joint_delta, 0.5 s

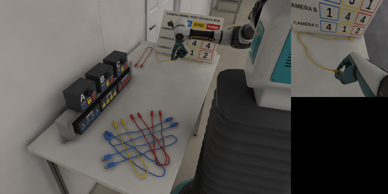R joints -1 52 97 39 -96 140, 388 -539 92, 39 22 -89, -59 -68 -43, 1, tips 16 36 124, 16 58 125, 7 45 63, -10 43 56, -22 42 51. Torso joints 452. Base. Camera 253 661 722, 20 -76 -62, -97 -26 1

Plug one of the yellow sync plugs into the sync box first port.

R504485492461493498499t501509497i501492497m500500500r500500500l501499501 B500500499
